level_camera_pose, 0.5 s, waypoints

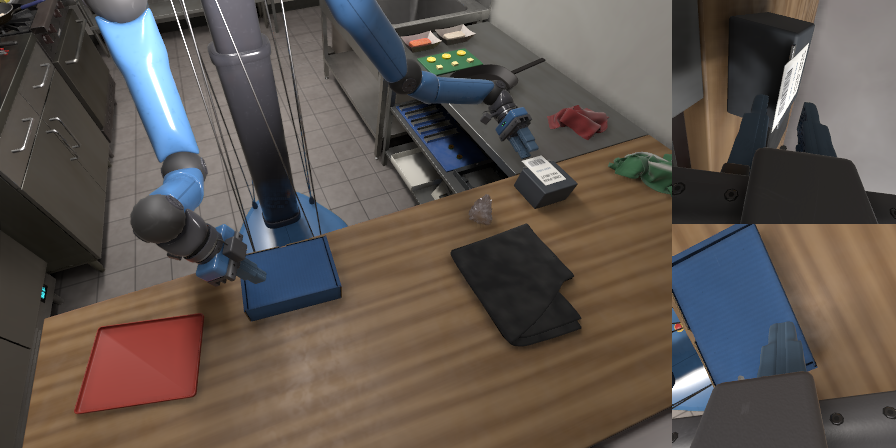R -173 600 317, 50 87 1, 1 0 -100, 0. L 553 692 770, 31 28 -91, 9 -96 -27, 28. Base. Camera 1553, -2 80 59, 100 3 0
R457650329550587501501500400000 L638673443531528409509404473028 B500500500

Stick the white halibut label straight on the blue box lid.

L640674438532523408508403478028
